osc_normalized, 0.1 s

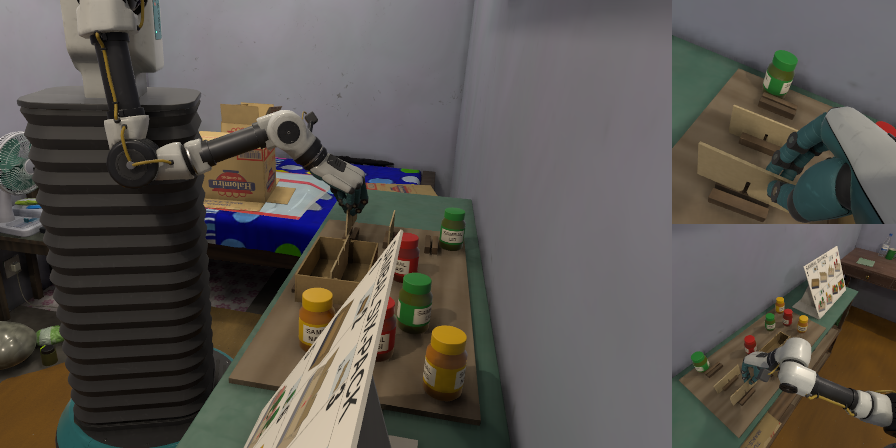R 483 -262 93, 20 26 -94, 91 -40 9, 0, tips 15 40 124, 24 53 125, 7 53 126, -10 40 61, -21 40 55. Base. Camera 268 -1282 450, 17 92 -36, 99 -16 4

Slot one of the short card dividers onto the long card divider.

[-0.004, -0.017, 0.056, 0.000, 0.000, -0.096, 1.00, 0.000, 0.000, 0.000, 0.000, 0.000, 0.000, 0.000, 0.000, 0.000, 0.000, 0.000, 0.000, 0.000, 0.000, 0.000, 0.000, 0.000, 0.000]
